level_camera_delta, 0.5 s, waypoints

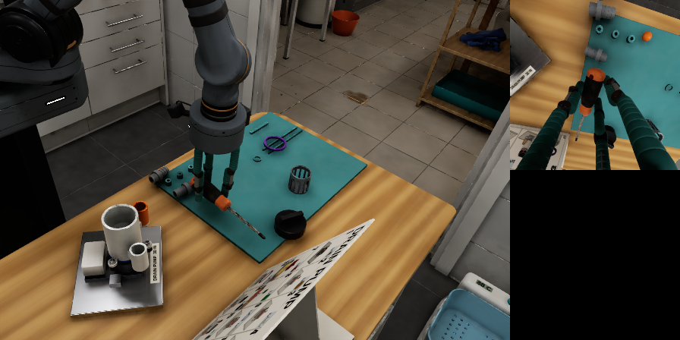R -41 610 636, -6 100 5, -27 -6 96, 45. Base. Camera 672, 5 65 75, 100 -8 0

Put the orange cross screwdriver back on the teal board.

R500510501501495499486 B500500500
